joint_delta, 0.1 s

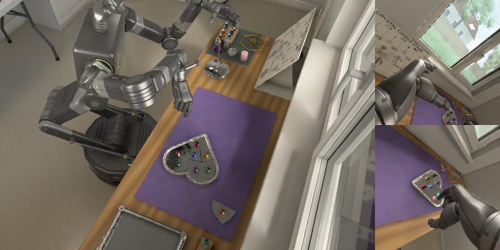R joints 138 36 -121 122 94 -105 127, 409 -246 149, -23 -15 -96, 52 -85 0, 40, tips 15 9 125, 15 84 125, 7 43 74, -10 41 66, -21 39 59. L joints 56 14 5 102 72 -74 59, 582 122 331, 0 -100 -5, -100 0 -5, 96, tips 15 12 123, 21 -106 124, 4 -106 125, -13 -107 122, -28 -104 102. Torso joints 170. Base. Camera 468 -1047 1193, -2 57 -82, 100 5 1

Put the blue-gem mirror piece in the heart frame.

R550464520536529525457499t500501500i500500500m500500500r500500500l500500500 B500500500
